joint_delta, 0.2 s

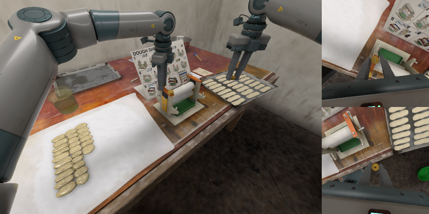R joints 109 44 -89 85 -78 105 -143, 646 -319 238, 0 0 -100, 10 -100 0, 26. L joints 110 9 -102 72 -69 88 132, 671 -9 177, 0 0 -100, 94 -33 0, 34. Torso joints 605. Base. Head 0 42. Camera 140 -2 517, 74 0 -67, 0 -100 0

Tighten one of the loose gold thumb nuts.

R500500500500500500500474 L514496475498521485737466 E499500
